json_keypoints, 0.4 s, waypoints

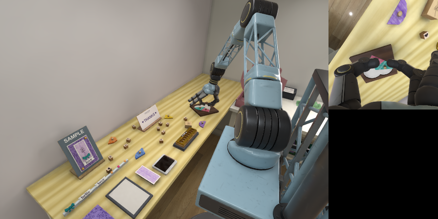R 384 -625 85, 10 7 -99, 82 55 13, 17, tips 0 -21 158, 30 124 158, 0 19 160, -30 123 159. Camera 113 572 765, 39 -76 -52, -88 -47 3
{"arm": {"points": [371.2, -633.3, 204.3, 368.3, -634.9, 82.9, 398.9, -614.4, 87.6], "thumb": [0.0, -21.4, 157.8], "index": [30.3, 123.8, 157.5], "middle": [0.0, 19.0, 159.8], "ring": [-30.3, 122.5, 159.0]}}

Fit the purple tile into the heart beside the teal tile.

{"arm": {"points": [356.0, -567.9, 211.5, 351.6, -567.1, 90.2, 388.8, -566.9, 94.6], "thumb": [0.0, -21.3, 157.9], "index": [30.3, 124.5, 156.7], "middle": [0.0, 19.1, 159.8], "ring": [-30.3, 125.3, 156.2]}}
